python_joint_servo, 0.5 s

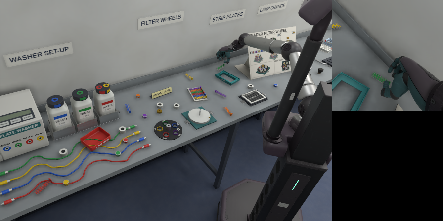R joints -17 71 38 41 -21 41 -25, 683 426 57, 0 0 -100, 54 84 0, 16, tips 17 24 107, 18 67 108, 6 44 75, -10 40 66, -21 39 59. Torso joints 641. Base. Camera -1052 479 1007, 75 13 -64, 23 -97 6
arm.servo_j([-0.293, 1.241, 0.660, 0.712, -0.373, 0.713, -0.435])
arm.gripper.move(0.016)
arm.move_thumb(0.017, 0.024, 0.107)
arm.move_index(0.018, 0.067, 0.108)
arm.move_middle(0.006, 0.044, 0.075)
arm.move_ring(-0.010, 0.040, 0.066)
arm.move_little(-0.021, 0.039, 0.059)
torso.move(0.641)
base.move(0.000, 0.000, 0.000)

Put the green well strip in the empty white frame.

arm.servo_j([-0.304, 1.274, 0.658, 0.676, -0.373, 0.712, -0.448])
arm.gripper.move(0.008)
arm.move_thumb(0.018, 0.030, 0.105)
arm.move_index(0.018, 0.063, 0.106)
arm.move_middle(0.006, 0.044, 0.073)
arm.move_ring(-0.010, 0.040, 0.065)
